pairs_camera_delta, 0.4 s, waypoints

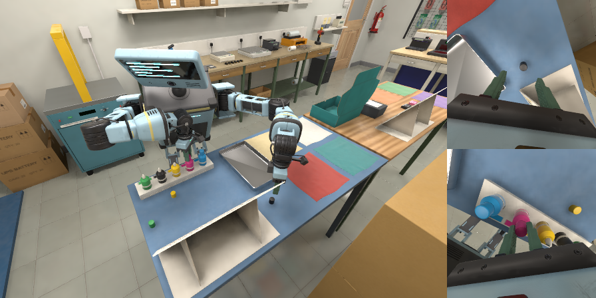R -170 38 959, 0 78 63, -23 61 -76, 22. L 215 148 820, 1 78 62, -21 61 -76, 60. Base. Camera 740, -1 -78 -63

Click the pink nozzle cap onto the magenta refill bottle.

R: position x=+0 y=+9 z=+7 rotation rx=+0.0 ry=+0.0 rz=+0.1 grip=-22 | L: position x=+0 y=+0 z=+0 | base forward=+0 left=+0 turn_left=+0.0
